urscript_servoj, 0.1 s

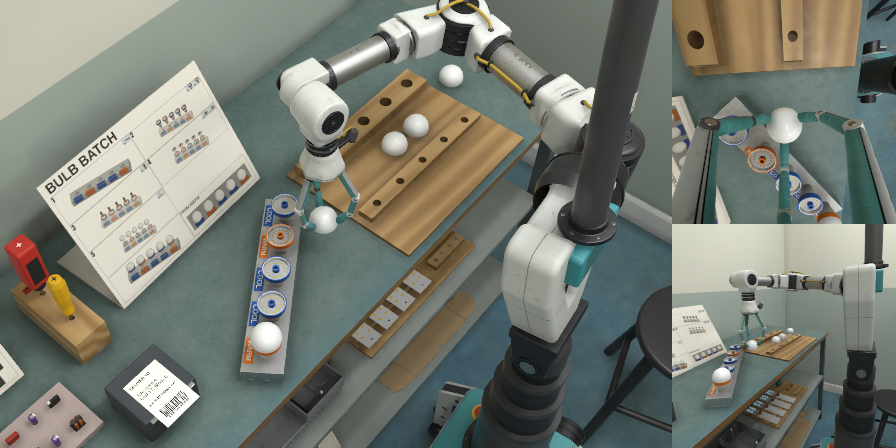R joints 98 25 -90 97 -87 91 111, 488 10 100, 0 0 -100, -78 63 0, 46, tips 0 -28 198, 25 15 199, -26 16 199. Torso joints 295. Base. Camera -160 900 1488, 35 -50 -79, -82 -57 0
servoj([1.7110, 0.4305, -1.5709, 1.6849, -1.5165, 1.5961, 1.9315])
rq_move(188)
set_thumb([0.000, -0.028, 0.198])
set_index([0.025, 0.015, 0.199])
set_middle([-0.026, 0.016, 0.199])
set_torso([0.295])
set_base([0.000, 0.000, 0.0000])

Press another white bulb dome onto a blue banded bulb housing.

servoj([1.7250, 0.2724, -1.5590, 1.5950, -1.5005, 1.6052, 1.9895])
rq_move(209)
set_thumb([0.000, -0.003, 0.191])
set_index([-0.010, -0.006, 0.185])
set_middle([0.008, -0.004, 0.185])
